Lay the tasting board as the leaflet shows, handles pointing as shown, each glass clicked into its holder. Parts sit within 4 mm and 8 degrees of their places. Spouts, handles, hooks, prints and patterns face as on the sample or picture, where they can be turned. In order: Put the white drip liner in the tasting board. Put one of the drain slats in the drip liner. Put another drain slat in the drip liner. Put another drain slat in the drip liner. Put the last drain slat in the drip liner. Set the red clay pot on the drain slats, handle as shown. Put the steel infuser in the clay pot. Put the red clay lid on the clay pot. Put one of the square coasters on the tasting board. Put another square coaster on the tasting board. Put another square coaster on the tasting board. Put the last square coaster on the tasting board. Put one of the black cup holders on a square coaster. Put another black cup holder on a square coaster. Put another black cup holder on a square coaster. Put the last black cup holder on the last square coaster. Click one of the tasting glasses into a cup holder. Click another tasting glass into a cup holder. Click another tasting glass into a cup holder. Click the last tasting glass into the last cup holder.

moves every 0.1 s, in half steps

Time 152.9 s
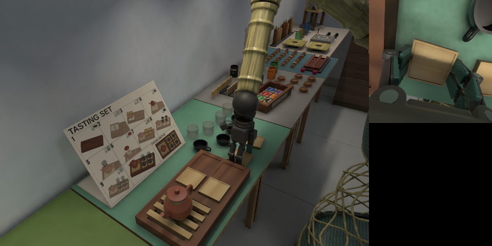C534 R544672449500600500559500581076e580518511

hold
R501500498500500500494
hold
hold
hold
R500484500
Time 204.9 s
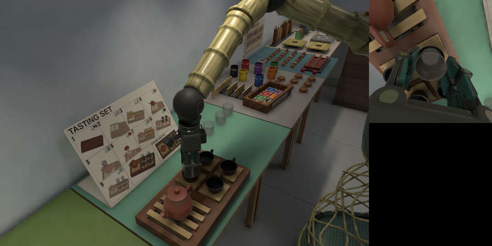C534 R497651415500600500483500599052e566539496

R502516501
R502522501
hold
hold
R502510501
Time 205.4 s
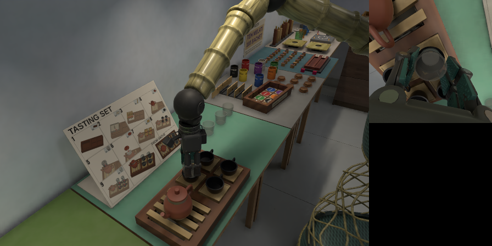C534 R497651415499600500483500599052e566539496

R502500501
R500492500
R500486500
hold
hold
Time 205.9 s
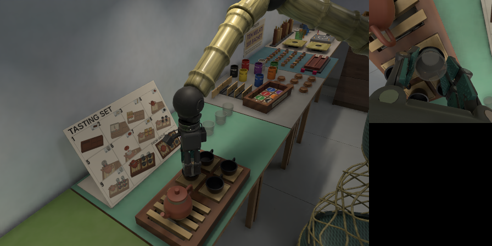C534 R497650415500600500483500599052e567538496

hold
R500504500
R501508498
R501508498
R500504500500500500514
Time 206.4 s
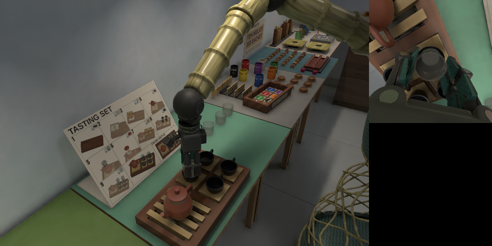C534 R497651415500600500483500599052e566538496

hold
hold
hold
hold
hold
R500486500e503496507
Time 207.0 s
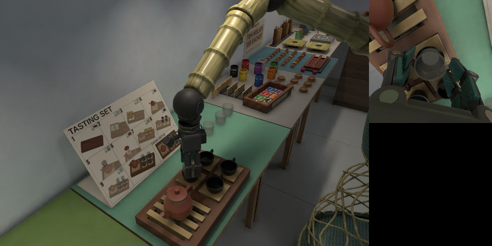C534 R497651415500600500483500599066e566538496

R502470501e506488509
R502442504e513474513
R504422512e520462520
R511420538e531452541
R519432570500500500504e537452564
